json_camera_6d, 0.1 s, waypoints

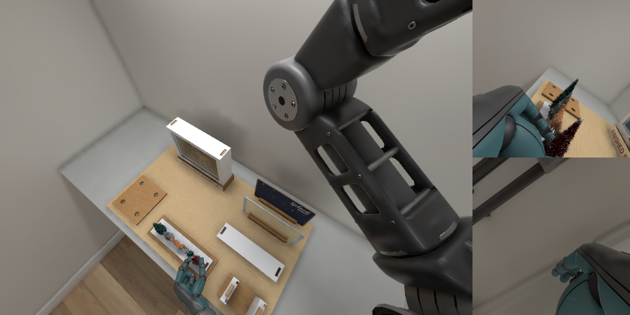R 120 -310 -125, -50 -85 13, 21 -26 -94, 96, tips 15 -12 123, 21 106 124, 4 106 125, -13 107 122. L -125 318 607, 11 -56 82, 99 9 -7, 8, tips 15 -31 124, 15 -63 125, 7 -45 63, -10 -43 56. Base. Head -36 57. Camera 767, 0 -54 -84
{"right": {"position": [0.120, -0.310, -0.125], "rotation": [-0.839, 0.449, -0.308, 0.207, -0.261, -0.943], "gripper": 0.096, "thumb": [0.015, -0.012, 0.123], "index": [0.021, 0.106, 0.124], "middle": [0.004, 0.106, 0.125], "ring": [-0.013, 0.107, 0.122]}, "left": {"position": [-0.125, 0.318, 0.607], "rotation": [0.039, -0.824, -0.565, 0.993, 0.094, -0.070], "gripper": 0.008, "thumb": [0.015, -0.031, 0.124], "index": [0.015, -0.063, 0.125], "middle": [0.007, -0.045, 0.063], "ring": [-0.010, -0.043, 0.056]}, "base": [0.000, 0.000, 0.000], "head": [-0.621, 0.996]}

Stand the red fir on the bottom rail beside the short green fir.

{"right": {"position": [0.120, -0.310, -0.125], "rotation": [-0.839, 0.449, -0.308, 0.207, -0.260, -0.943], "gripper": 0.096, "thumb": [0.015, -0.012, 0.123], "index": [0.021, 0.106, 0.124], "middle": [0.004, 0.106, 0.125], "ring": [-0.013, 0.107, 0.122]}, "left": {"position": [-0.125, 0.321, 0.612], "rotation": [0.038, -0.824, -0.565, 0.993, 0.094, -0.071], "gripper": 0.000, "thumb": [0.017, -0.042, 0.121], "index": [0.017, -0.052, 0.122], "middle": [0.007, -0.045, 0.063], "ring": [-0.010, -0.042, 0.056]}, "base": [0.000, 0.000, 0.000], "head": [-0.621, 0.996]}
